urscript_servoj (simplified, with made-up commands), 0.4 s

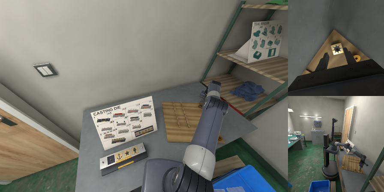R joints 25 82 15 0 76 3, 707 -296 72, 10 -5 -99, -46 -89 -1, 50. Torso joints 537. Base. Head 9 45. Camera 22 165 765, 70 11 -71, 16 -99 0
servoj([0.4290, 1.4382, 0.2670, 0.0000, 1.3270, 0.0504])
rq_move(140)
set_torso([0.537])
set_base([0.000, 0.000, 0.0000])
set_head([0.1558, 0.7846])

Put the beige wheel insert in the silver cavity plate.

servoj([0.4343, 1.4794, 0.2614, -0.0047, 1.2901, 0.0461])
rq_move(130)
set_base([0.000, 0.000, 0.0004])
